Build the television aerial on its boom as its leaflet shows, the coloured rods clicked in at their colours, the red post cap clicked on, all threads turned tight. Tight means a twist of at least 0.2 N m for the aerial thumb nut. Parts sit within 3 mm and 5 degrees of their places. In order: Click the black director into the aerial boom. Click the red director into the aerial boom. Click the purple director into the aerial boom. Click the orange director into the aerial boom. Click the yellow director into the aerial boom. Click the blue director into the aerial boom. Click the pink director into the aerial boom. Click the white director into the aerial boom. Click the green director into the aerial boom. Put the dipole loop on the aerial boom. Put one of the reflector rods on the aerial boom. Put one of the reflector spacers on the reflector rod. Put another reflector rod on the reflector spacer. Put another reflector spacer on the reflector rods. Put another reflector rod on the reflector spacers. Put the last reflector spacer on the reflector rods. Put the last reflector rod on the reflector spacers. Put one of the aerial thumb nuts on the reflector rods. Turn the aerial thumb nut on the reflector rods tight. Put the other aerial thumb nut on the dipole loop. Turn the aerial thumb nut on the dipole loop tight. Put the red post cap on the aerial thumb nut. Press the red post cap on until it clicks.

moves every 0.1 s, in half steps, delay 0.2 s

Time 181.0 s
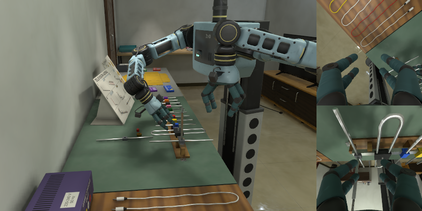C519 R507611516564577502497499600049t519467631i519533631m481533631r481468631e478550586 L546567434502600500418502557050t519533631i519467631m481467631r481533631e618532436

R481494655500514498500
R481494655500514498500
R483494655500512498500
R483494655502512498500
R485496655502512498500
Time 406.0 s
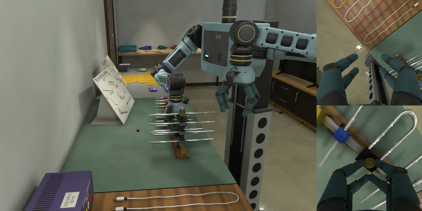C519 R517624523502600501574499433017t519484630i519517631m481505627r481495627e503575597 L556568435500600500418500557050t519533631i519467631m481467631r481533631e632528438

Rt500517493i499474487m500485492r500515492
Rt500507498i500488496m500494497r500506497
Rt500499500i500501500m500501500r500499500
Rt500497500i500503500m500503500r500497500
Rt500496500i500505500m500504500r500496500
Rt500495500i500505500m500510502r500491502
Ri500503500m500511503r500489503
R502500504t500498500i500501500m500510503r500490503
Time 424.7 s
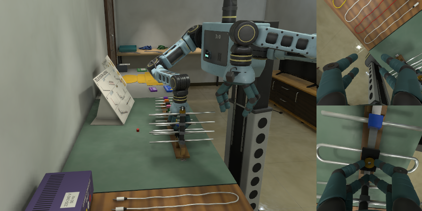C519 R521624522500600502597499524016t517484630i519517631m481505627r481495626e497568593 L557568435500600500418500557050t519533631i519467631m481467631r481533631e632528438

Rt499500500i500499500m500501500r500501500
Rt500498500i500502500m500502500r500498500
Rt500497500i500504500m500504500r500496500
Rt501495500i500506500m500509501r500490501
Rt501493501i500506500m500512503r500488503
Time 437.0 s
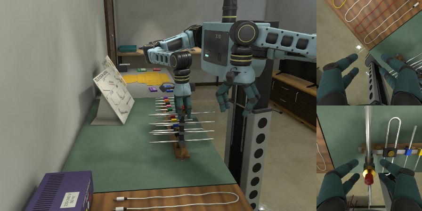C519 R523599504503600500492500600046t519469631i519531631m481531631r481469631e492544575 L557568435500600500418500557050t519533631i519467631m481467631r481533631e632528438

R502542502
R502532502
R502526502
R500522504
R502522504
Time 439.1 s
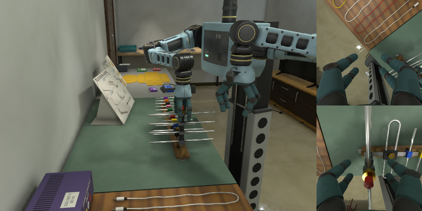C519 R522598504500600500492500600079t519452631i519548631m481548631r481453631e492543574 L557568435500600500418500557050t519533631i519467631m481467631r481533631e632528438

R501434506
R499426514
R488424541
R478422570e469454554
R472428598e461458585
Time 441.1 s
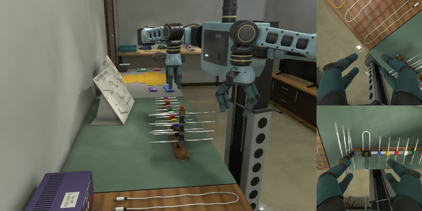C519 R514572530501600500492500600079t519452631i519548631m481548631r481452631e483527599 L557568435500600500418500557050t519533631i519467631m481467631r481533631e632528438

hold
hold
hold
hold
hold
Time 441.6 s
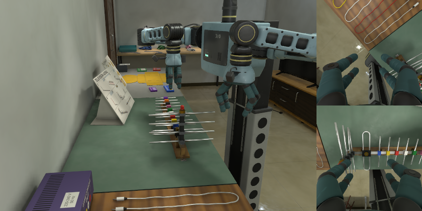C519 R514572530501600500492500600079t519452631i519548631m481548631r481452631e483527599 L557568435500600500418500557050t519533631i519467631m481467631r481533631e632528438

done
